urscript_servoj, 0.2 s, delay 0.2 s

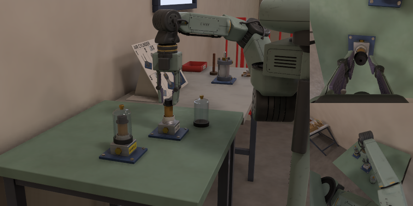R joints 61 113 -62 124 -55 98 142, 551 57 126, -1 0 -100, 94 33 -1, 36. Torso joints 579. Base. Camera -111 980 434, 59 -76 -28, -79 -61 -2
servoj([1.0631, 1.9772, -1.0902, 2.1646, -0.9589, 1.7062, 2.4766])
rq_move(178)
set_torso([0.579])
set_base([0.000, 0.000, 0.0000])

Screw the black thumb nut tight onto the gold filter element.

servoj([0.9940, 1.8603, -1.0421, 2.1670, -1.0176, 1.8164, 1.6608])
set_base([0.000, 0.000, 0.0002])
